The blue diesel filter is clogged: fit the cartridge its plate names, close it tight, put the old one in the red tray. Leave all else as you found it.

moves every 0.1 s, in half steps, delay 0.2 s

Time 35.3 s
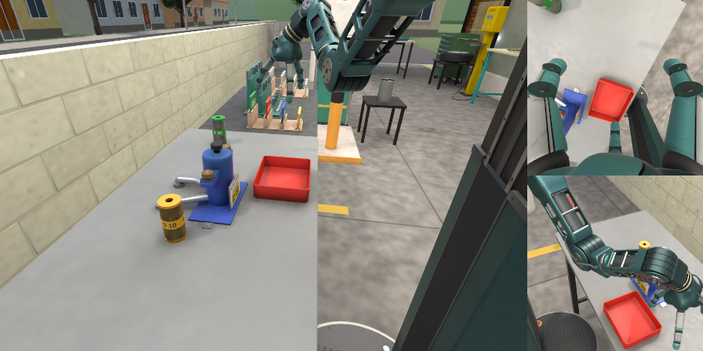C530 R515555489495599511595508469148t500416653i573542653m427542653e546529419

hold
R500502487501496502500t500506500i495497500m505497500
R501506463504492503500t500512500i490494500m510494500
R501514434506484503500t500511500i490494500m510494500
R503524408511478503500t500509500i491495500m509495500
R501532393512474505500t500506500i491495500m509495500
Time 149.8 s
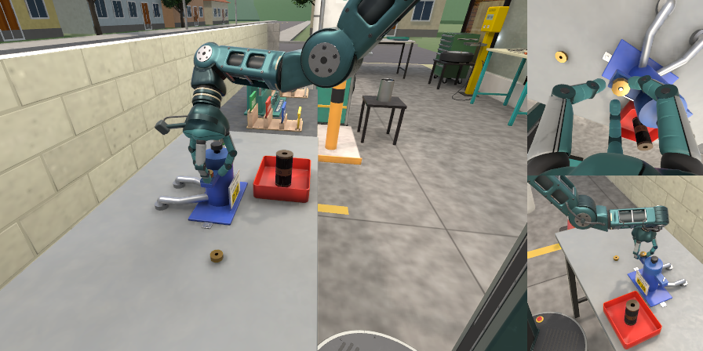C530 R471583400500600500515500599037t500475653i526515654m478513653e532518386

R445498500i500500501
R466500487i501501501
R496502468t500502499i501500500
R517500455
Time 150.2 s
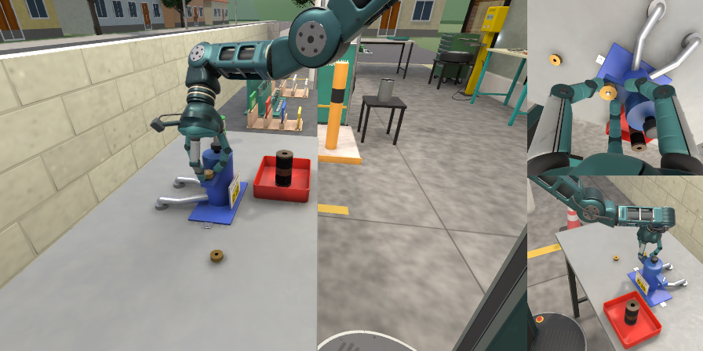C530 R465583403500600500515500599035t500473653i522512652m478513653e524510390

R525500446m506497498
R517502455t500499500m507496498
hold
Rm501500500
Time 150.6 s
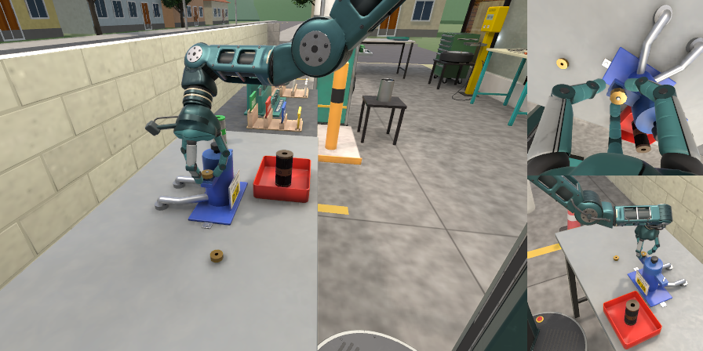C530 R467583397500600500515500599037t500475652i522513653m475514653e527515385

hold
hold
hold
R504498498
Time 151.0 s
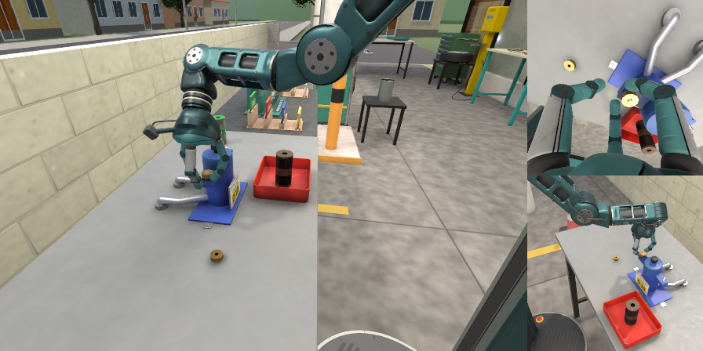C530 R467583394500600500515500599035t500474652i522513653m479512652e529516383

R503498501
hold
hold
hold
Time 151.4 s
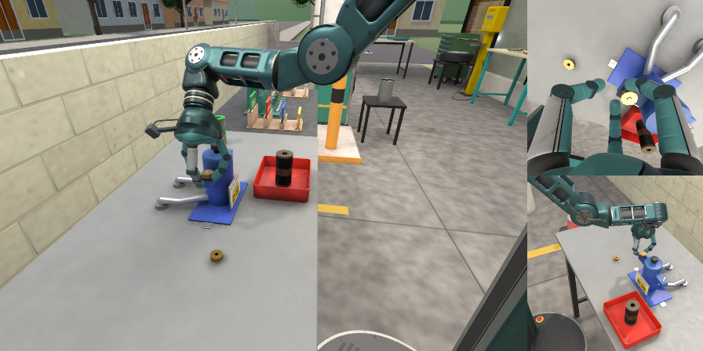C530 R467583394500600500515500599035t500474652i522513653m478512652e529517383

hold
R516500512
R529502528
R534502538
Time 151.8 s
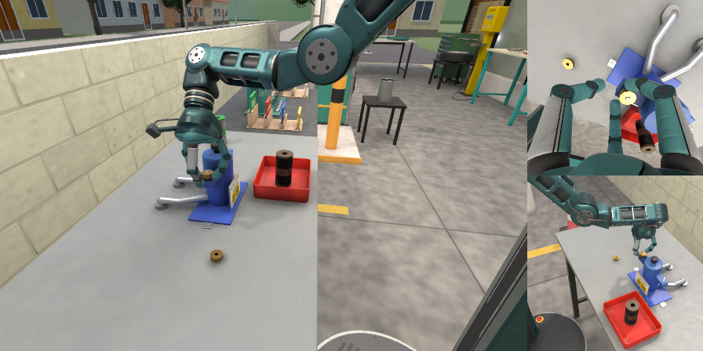C530 R467583395500600500515500599035t500474652i522513653m478512652e529516384

R534504546
R512502539i494496498
R478500526i494496498
R451498510i498499499
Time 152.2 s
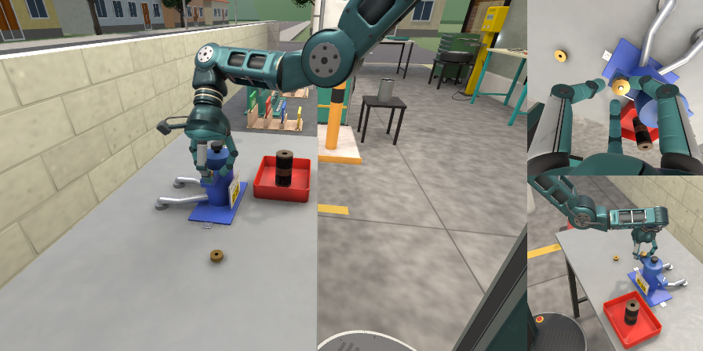C530 R472583400500600500515500599038t500474652i527515654m478512652e532518386

R442498502
R448498487t500504499i501500500
R481504469t500506499
R513504457t500502500m499500500
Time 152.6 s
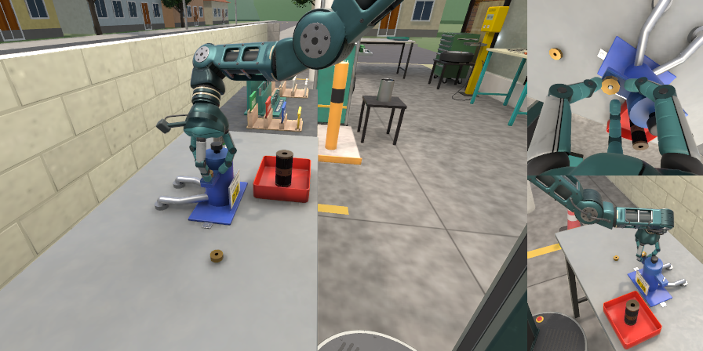C530 R468583403500600499515501599037t500470653i522512652m478512652e524510390

R528500451
R534498475t500499500m506497498
R532498508
R530504534m501499500
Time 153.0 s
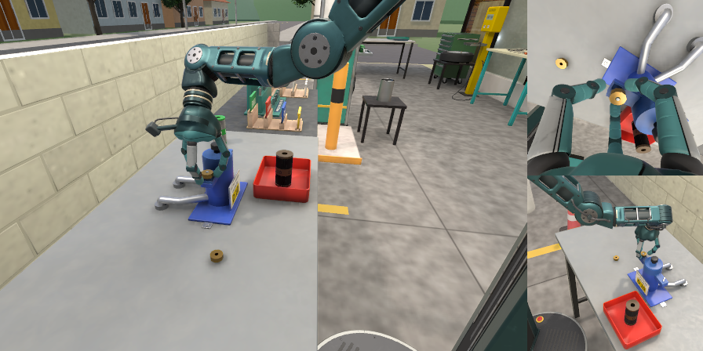C530 R467583397500600499515500599037t500475652i522513652m475514653e528515385

R528506544501498497500i494496498
R506504528499486498500i492495498
R479500502500466500500i492496498
R471498488500434500500i498499500
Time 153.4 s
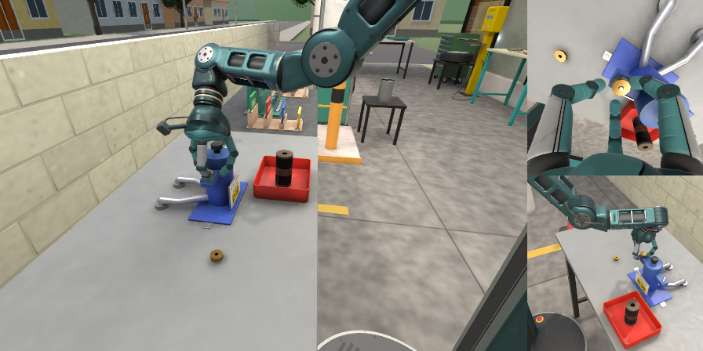C530 R472584400500600500514500599038t500474652i527515653m478513652e532518386

R483498489502412499500i501500500
R493498492500434500500
hold
hold
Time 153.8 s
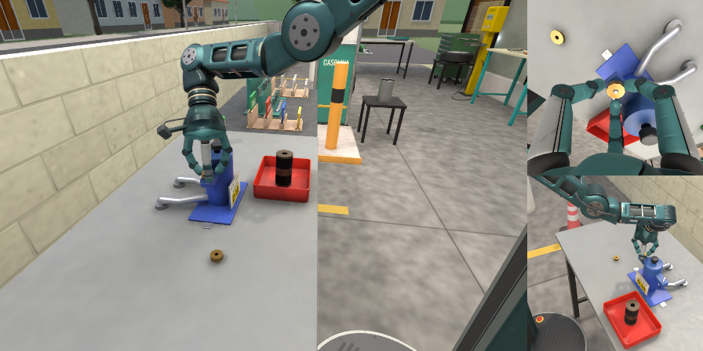C530 R468583400500600500474500596034t500474652i521512652m478513653e520507389

Rt500503500i499499501m503498500
Rt500505500i497498501m504497500
Rm505497500
Rt500505500i500500499m505497500
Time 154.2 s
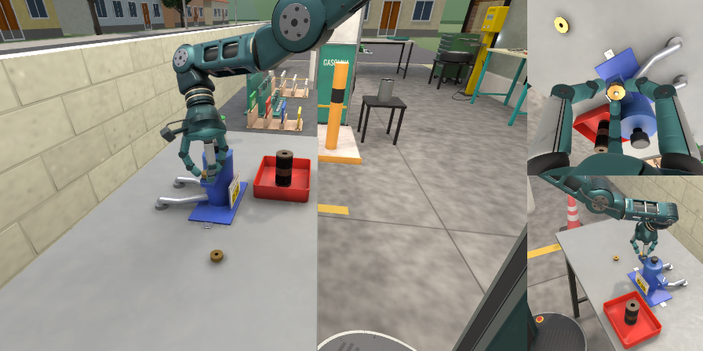C530 R469583400500600500462500593034t500475652i522513652m478512653e518505389

Rt500505500i501500499m505497500
Rt500505500m501500500
Rt500505498i492495497m509495496
Rt500517491i477487488m523487485
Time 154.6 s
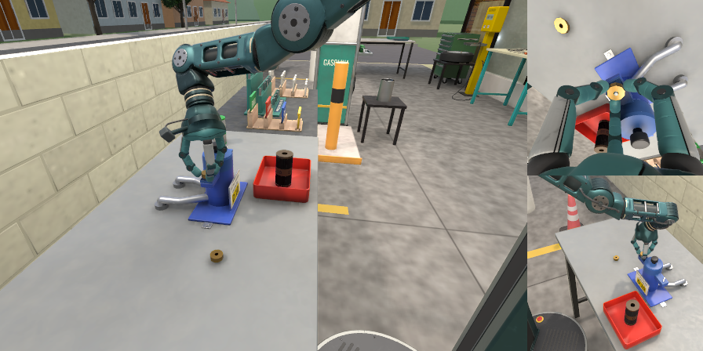C530 R468583400500600500462500593026t500481653i521512652m483510653e518505389

R498502501500504500500t500520488i474485485m526485482
R498500501500530500500t500521487i473485483m528484480
R501500502500558500500t500524486i471483480m532482476
R501500502500574500500t500527484i468482477m535480472
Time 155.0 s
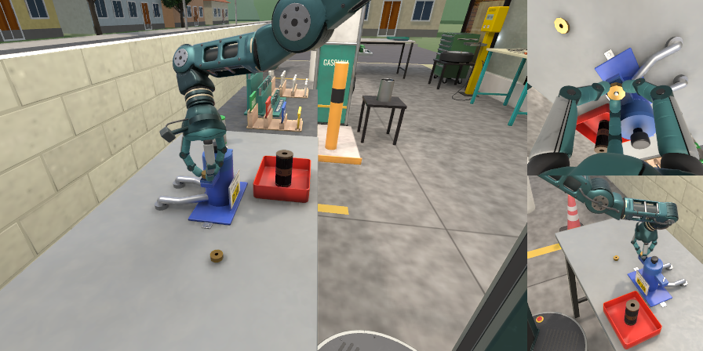C530 R468583400500600500463500593021t500483652i518510651m484509652e518505389

R500500500500576500500t500530481i465480472m537478468
R500500500500578500500t500531479i464479470m538478466
R498500501500578500500m537478467
R496498502500578500500i463478470m536479468
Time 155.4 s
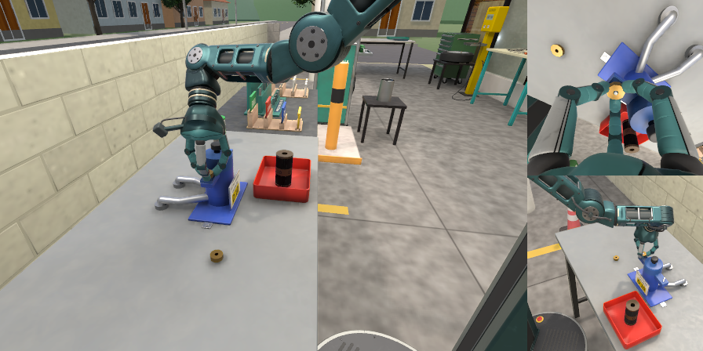C530 R468584400500600500507500600020t500483652i518510651m485509652e527513387

R497498504500574500500
R498498505501550502500
Rt500528482i461478469m535479469
R499498507500508500500
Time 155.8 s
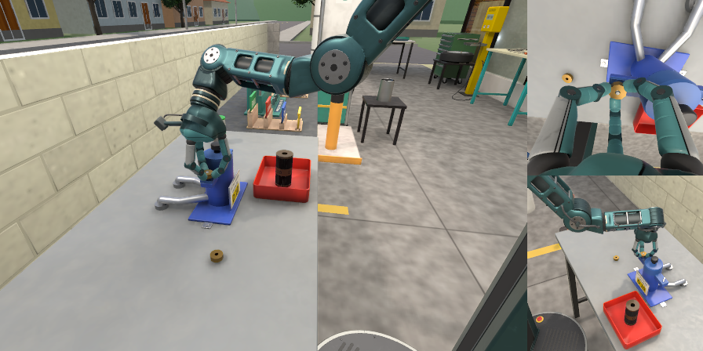C530 R468584399501600500556500583019t500485650i519511651m487508651e536521383

hold
hold
Rt500521487i469482478m528484478
Rt500508497i488493495m511494495
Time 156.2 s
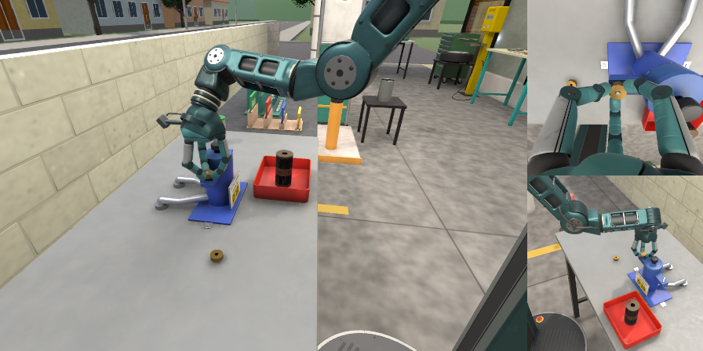C530 R468584399500600500563500578019t500485650i519511651m487508651e537522382

Rt500499500i500500501m500500501
Rt500499500i501500500m499501500
Rt500499499m499501499
Rt500499499i501501499m498501499
Rt500496500i504502500m495503500
Rt500494500m493504500
